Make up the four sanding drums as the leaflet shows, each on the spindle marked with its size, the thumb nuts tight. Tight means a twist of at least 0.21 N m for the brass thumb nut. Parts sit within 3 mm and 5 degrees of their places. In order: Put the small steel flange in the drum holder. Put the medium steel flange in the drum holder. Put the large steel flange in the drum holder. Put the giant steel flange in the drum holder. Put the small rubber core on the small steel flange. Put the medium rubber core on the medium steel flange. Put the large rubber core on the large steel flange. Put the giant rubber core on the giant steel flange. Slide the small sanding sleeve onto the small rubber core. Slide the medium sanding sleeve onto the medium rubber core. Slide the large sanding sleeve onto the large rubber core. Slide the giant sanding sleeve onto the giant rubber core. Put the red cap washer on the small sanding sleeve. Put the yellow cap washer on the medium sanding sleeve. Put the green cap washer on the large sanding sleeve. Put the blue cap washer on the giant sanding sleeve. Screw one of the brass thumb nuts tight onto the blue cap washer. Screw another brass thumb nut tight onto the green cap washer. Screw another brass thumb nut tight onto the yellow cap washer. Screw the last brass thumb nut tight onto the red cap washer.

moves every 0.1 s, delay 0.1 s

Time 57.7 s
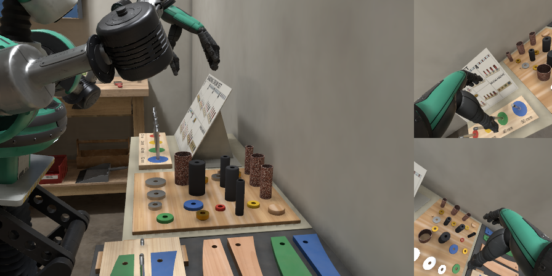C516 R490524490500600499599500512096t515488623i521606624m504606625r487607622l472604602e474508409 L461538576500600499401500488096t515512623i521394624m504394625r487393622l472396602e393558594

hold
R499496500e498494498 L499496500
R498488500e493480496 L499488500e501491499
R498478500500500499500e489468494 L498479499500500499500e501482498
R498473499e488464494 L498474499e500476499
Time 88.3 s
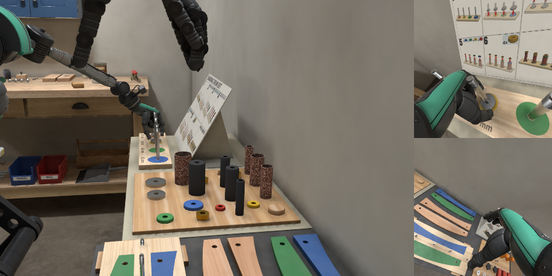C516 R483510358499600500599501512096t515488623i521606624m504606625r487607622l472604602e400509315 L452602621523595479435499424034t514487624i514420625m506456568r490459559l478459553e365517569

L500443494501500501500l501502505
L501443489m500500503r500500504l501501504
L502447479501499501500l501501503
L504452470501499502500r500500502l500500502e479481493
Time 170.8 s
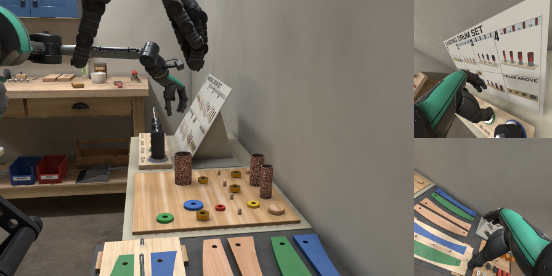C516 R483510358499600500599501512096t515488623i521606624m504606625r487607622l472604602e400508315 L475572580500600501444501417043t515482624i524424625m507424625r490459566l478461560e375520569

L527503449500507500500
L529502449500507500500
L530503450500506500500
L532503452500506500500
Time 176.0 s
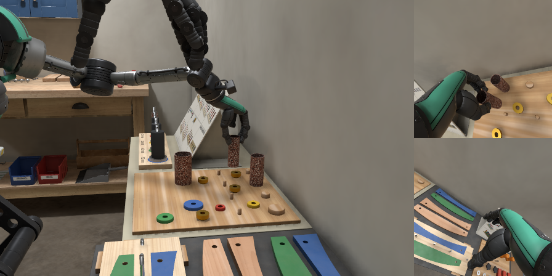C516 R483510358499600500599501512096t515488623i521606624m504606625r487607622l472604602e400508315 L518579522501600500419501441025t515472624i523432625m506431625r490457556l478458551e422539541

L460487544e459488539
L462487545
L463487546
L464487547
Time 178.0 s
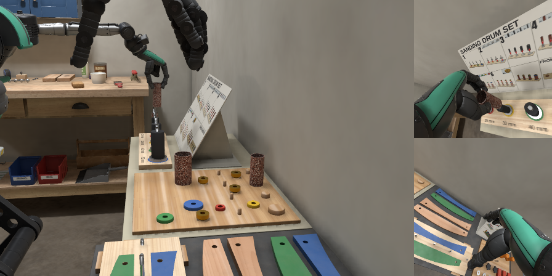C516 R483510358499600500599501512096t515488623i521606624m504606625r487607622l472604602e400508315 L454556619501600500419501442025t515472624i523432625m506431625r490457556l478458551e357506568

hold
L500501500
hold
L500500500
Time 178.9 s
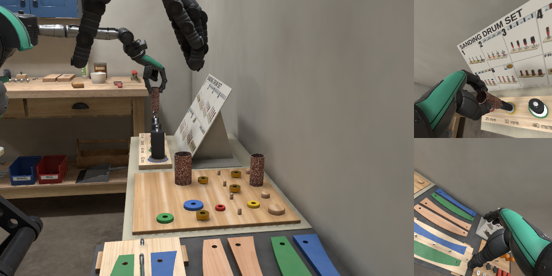C516 R483510358499600500599501512096t515488623i521606624m504606625r487607622l472604602e400508315 L453560621500600500419500442025t515472624i523432625m506431625r490457556l478458551e357506568

L499505499501500499500
L499505499
L499505499500500499500
L499505499500500499500
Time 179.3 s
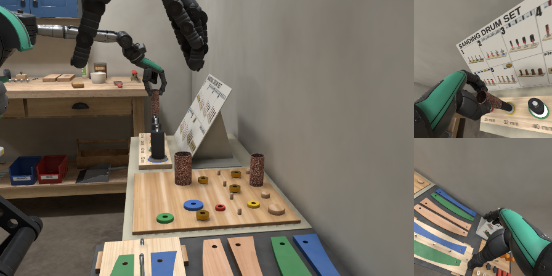C516 R483510358499600500599501512096t515488623i521606624m504606625r487607622l472604602e400508315 L453562620502600501419502442025t515472624i523432625m506431625r490457556l478458551e356505568

L499505499
L499505499t499490498i499506499m501506498
L500505499
L500505499
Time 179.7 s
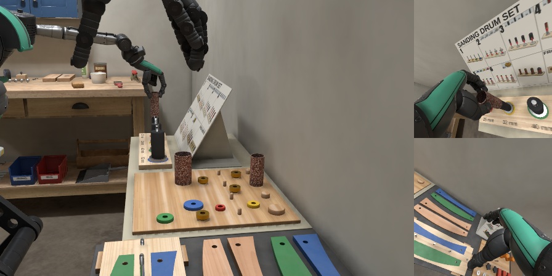C516 R483510358499600500599501512096t515488623i521606624m504606625r487607622l472604602e400508315 L452565620503600502419503442025t515472624i523433625m506431625r490457556l478458551e356505568

L500504499
L500504500t501488497i500504499
L500504500
L500504500
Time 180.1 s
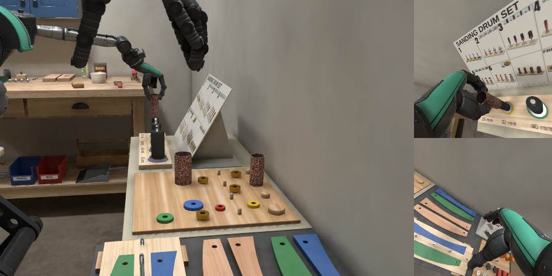C516 R483510358499600500599501512096t515488623i521606624m504606625r487607622l472604602e400508315 L452567620503600502419503442025t514473624i523433625m507431625r490457556l478458551e356505568

L500505500
L500504500
Lt503488497
hold
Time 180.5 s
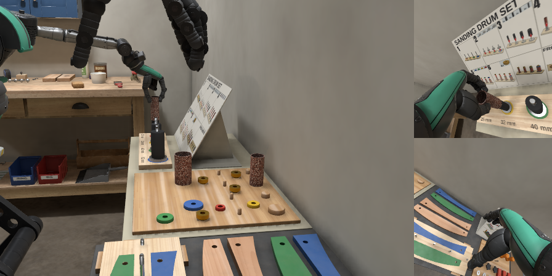C516 R483510358499600500599501512096t515488623i521606624m504606625r487607622l472604602e400508315 L452568620503600501419503442025t514472624i524433625m507431625r490457556l478458551e356505568

hold
L500507500
L500515500
L500525500
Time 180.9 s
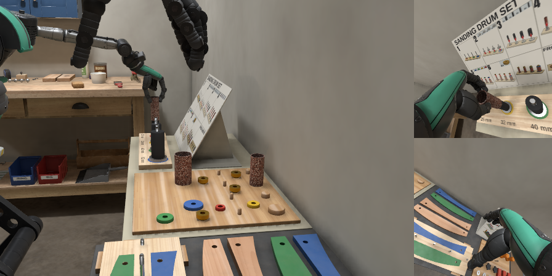C516 R483510357499600500599501512096t515488623i521606624m504606625r487607622l472604602e400508315 L452569620503600502419503442025t515472624i524433625m507431625r490457556l478458551e356505568

L500530500501500499500
L500533500
L500531500
L500524500
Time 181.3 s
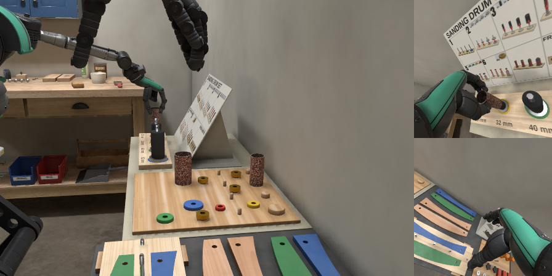C516 R483510358499600500599501512096t515488623i521606624m504606625r487607622l472604602e400508315 L452581620503600502419504442025t515472624i524433625m507431625r490457556l478458551e359507569

L500517500t501491498i499504499m499505499
L500508500500500500500t500497500i500501500m500502500
L500503499t500501500i500499500m500499500
Lt500501500i500499500
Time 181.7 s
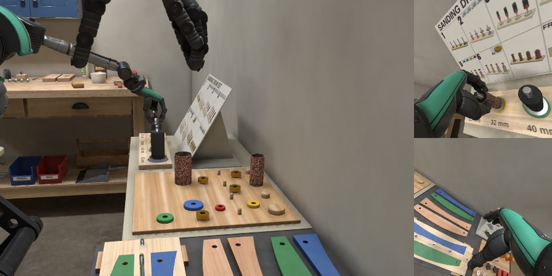C516 R483510358499600500599501512096t515488623i521606624m504606625r487607622l472604602e400508315 L452589620503600502419504442026t515473624i524433625m506431625r490457556l478458551e361510569

L500500500t500502500i500498500m500498500
Lt500502500i500497500m500497500
Lt500507500i500494500m500494500r500501501l500501501
Lr500501502l501502503
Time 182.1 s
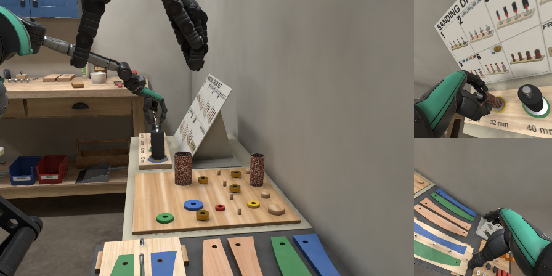C516 R483510358499600500599501512096t515488623i521606624m504606625r487607622l472604602e400508315 L452589620503600502419504442030t515475624i524430625m507429625r490457556l478458551e361510569

Lm500498500r500502506l500502505
L500498500r500501504
L500488499t500506500i500494500m500496500
L500476498r500502503l501500502
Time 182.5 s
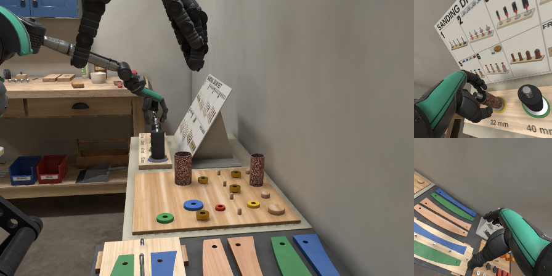C516 R483510358499600500599501512096t515488623i521606624m504606625r487607622l472604602e400508315 L452589620503600502419504442041t515481624i524425625m507425625r490459561l478461555e361510569

L503465490r500502503
L507460479r500501503l501500502
L512467465500499501500r500500502l500500502
L515479455
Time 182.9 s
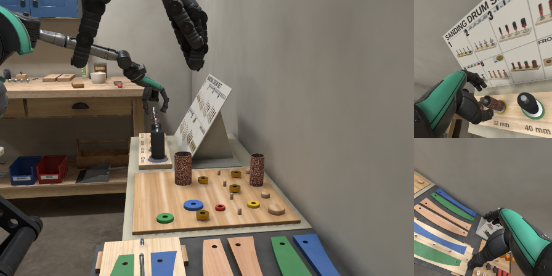C516 R483510358499600500599501512096t515488623i521606624m504606625r487607622l472604602e400508315 L454577616503600502419504442051t515486624i524420625m507420625r490461564l479461557e357506568

L518491449r500499501l500500502
L519498447499499500500r500499501
L519503447
L519505447
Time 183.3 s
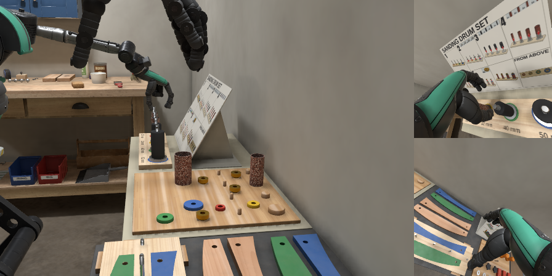C516 R483510357499600500599501512096t515488623i521606624m504606625r487607622l472604602e400508315 L459571599502600502419503441051t515486624i524420625m507420625r490460565l478461559e357504568

L521506448
L523506448
L526506450500499501500
L530506452
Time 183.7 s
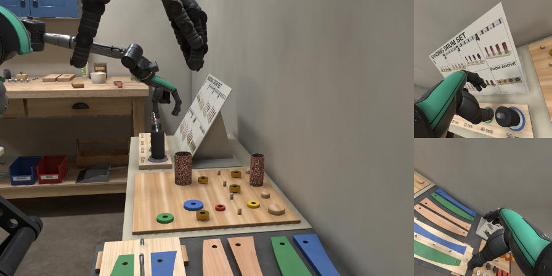C516 R483510358499600500599501512096t515488623i521606624m504606625r487607622l472604602e400508315 L469573574502600501420503440051t515487624i524420625m507420625r490460566l478461560e364511569

L533507454e543533496
L536507457
L539506459500500500500
L541506462500499500500
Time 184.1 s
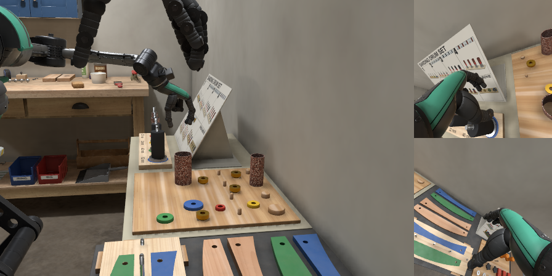C516 R483510358499600499599501512096t515488623i521606624m504606625r487607622l472604602e400508315 L482576555501600501420502439051t515487624i524420625m507420625r490460566l478461560e380524568

L544506465
L547505468
L549506471500499500500
L550505474
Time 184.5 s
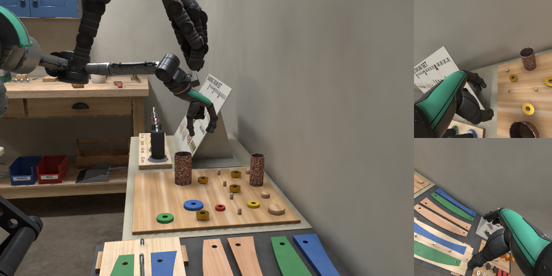C516 R483510358499600499599501512096t515488623i521606624m504606625r487607622l472604602e400508315 L500579541501600500421501439051t515487624i524420625m507420625r490460566l478461560e401535559

L550506476e545503464
L551505477
L550505478
L547507478
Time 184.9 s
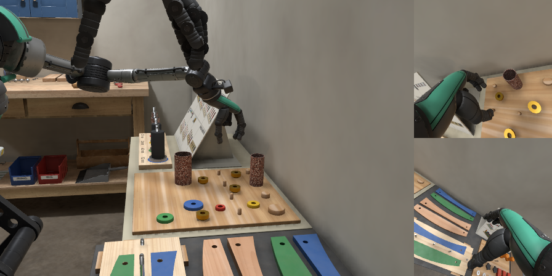C516 R483510358499600499599501512096t515488623i521606624m504606625r487607622l472604602e400508315 L520582530499600500422499438051t515487624i524420625m507420625r490460566l478461560e420537544

L540508482
L530508487
L517505495501499499500
hold
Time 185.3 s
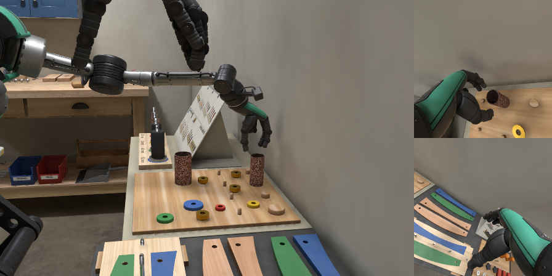C516 R483510357499600500599501512096t515488623i521606624m504606625r487607622l472604602e400508315 L536586522499600500422499438051t515487624i524420625m507420625r490460566l478461560e433535525

hold
hold
L500500501
hold
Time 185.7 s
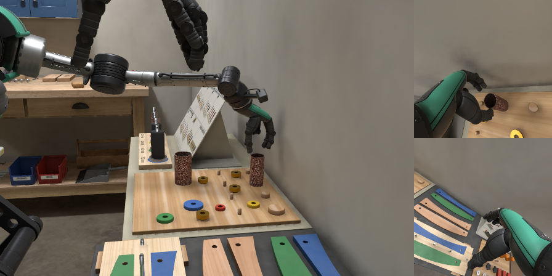C516 R483510358499600500599501512096t515488623i521606624m504606625r487607622l472604602e400508315 L538586521499600500422500437051t515487624i524420625m507420625r490460566l478461560e435534523

L500502500t500498500i500501500
L500508499t500494500i499503500m500503500r500500499l500500499
L499514499t500499500i500501500m499500500r500500501
L499518500t500495500i500503500m500503500r500500499
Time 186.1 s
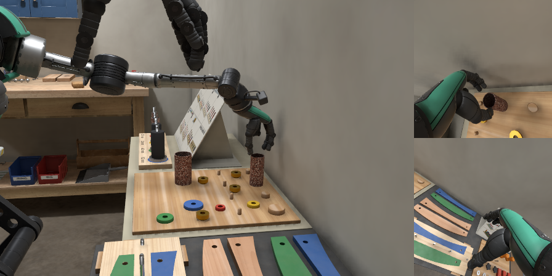C516 R483510357499600500599501512096t515488623i521606624m504606625r487607622l472604602e400508315 L538588521500600500422500437047t515483624i524421625m507421625r490460565l478461560e435535522

L500517501t500499500r500500501l501500500
L500512500t500496500i500505500m500505500
L500507499t500496500i500505500m500505500
L500504500t500496500i500505500m500505500
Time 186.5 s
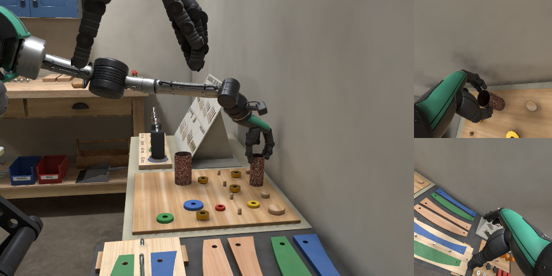C516 R483510358499600500599501512096t515488623i521606624m504606625r487607622l472604602e400508315 L538594521500600500422500437041t515481625i524425625m506425625r490460566l479461559e434537521

L500503500t500496500i500505500m500505500
Lt500501500i500505500m500502500
Li500505500m500499500
Lt500495499i499501500m500502500r500500499
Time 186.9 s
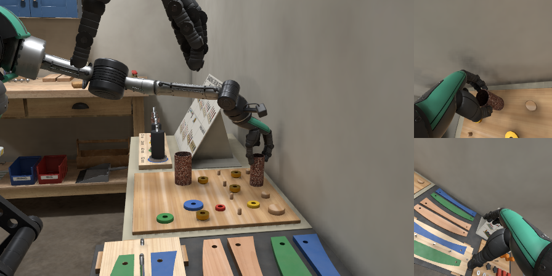C516 R483510357499600500599501512096t515488623i521606624m504606625r487607622l472604602e400508315 L538595521500600500422500437036t515480625i524430626m506429625r490460566l479461559e435537520

Lt501488498i499502499m500504499r500500497l500500498
Lt501488498
Lt501492499r500500497l500500497
Lt501491498i500504499r500500497
L500498501m500505498r500500497l501499498
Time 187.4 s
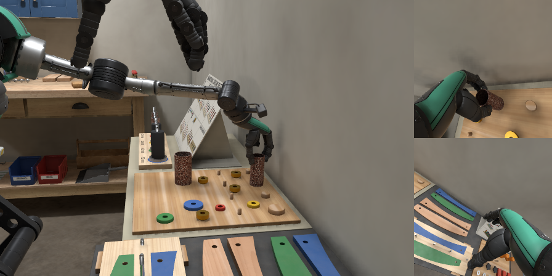C516 R483510357499600500599501512096t515488623i521606624m504606625r487607622l472604602e400508315 L538596521500600500422500437034t515478624i524429625m506429625r490460563l479461557e434537520

L500496501r500500497l501499498
L500492500r500500497l501499498
L500489499t500490498l500500498
L500486500i499505499r500499497l500500498
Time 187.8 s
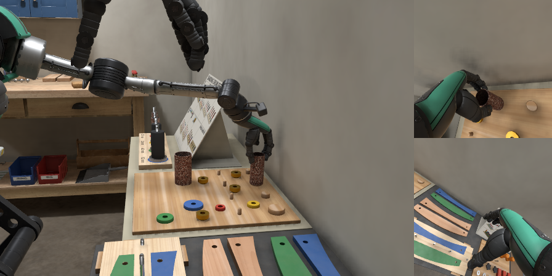C516 R483510358499600500599501512096t515488623i521606624m504606625r487607622l472604602e400508315 L538594521500600500422500437034t516478624i524430625m507429625r491460560l479460554e434537521

L495484502l500500498
L486483507e488499526
L474483514t501489498m500505499r499499499l500499499e480502539
L462483520t501487498i499506499m500506499e471503547
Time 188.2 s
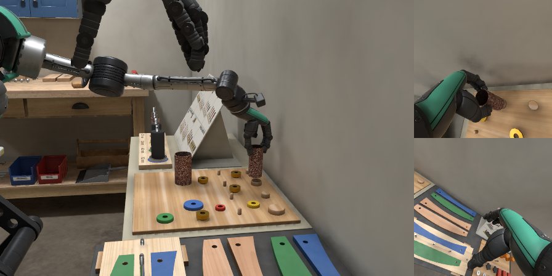C516 R483511357499600500599501512096t515488623i521606624m504606625r487607622l472604602e400508315 L536588522500600500422500437033t515478624i524430625m507429625r491459557l479460552e432536526

L454483524499499501500r499499499e464502549
L450483526t501488498m499506498r500499499l500499499
L450483528499499501500r500498499
L452483530
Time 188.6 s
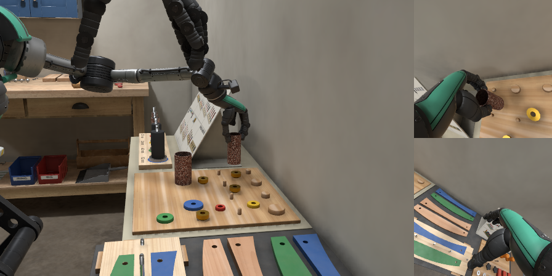C516 R483510358499600500599501512096t515488623i521606624m504606625r487607622l472604602e400509315 L519580531501600500423501437033t515477624i524430625m506429625r490458556l478458551e419537545

L454482533499499501500
L455483535
L457482538499499501500
L459483539499499501500
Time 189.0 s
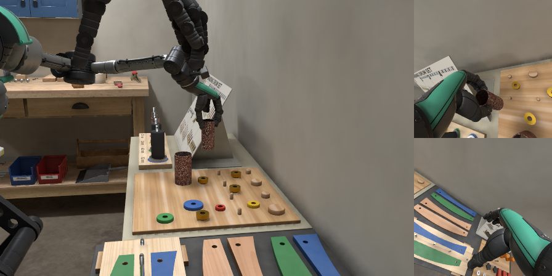C516 R483510358499600500599501512096t515488623i521606624m504606625r487607622l472604602e400508315 L500573544501600500423501436033t515477624i524430625m506429625r490457556l478458551e401533560

L460482541499498501500
L462482542
L463482543500499501500
L464483544500499501500
